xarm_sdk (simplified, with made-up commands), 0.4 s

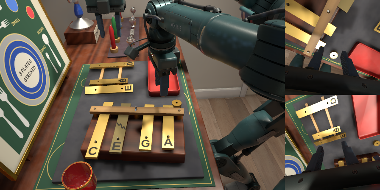R 546 -300 220, 1 0 -100, -97 26 -1, 45. L 426 -98 126, 1 0 -100, 4 -100 0, 42. Base. Camera 543 380 504, -10 -76 -64, -98 17 -6
right.set_servo_cartesian([546.1, -300.1, 219.6, -179.7, 0.0, -105.1])
right.set_gripper_position(344)
left.set_servo_cartesian([426.3, -98.1, 126.2, 179.9, -0.4, 2.4])
left.set_gripper_position(323)
base.move(0.0, 0.0, 0.0)

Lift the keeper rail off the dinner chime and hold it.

right.set_servo_cartesian([546.2, -300.1, 219.6, -179.7, 0.0, -105.1])
left.set_servo_cartesian([499.9, -69.6, 121.8, 180.2, -0.7, -13.0])
base.move(-0.1, -0.1, 0.0)
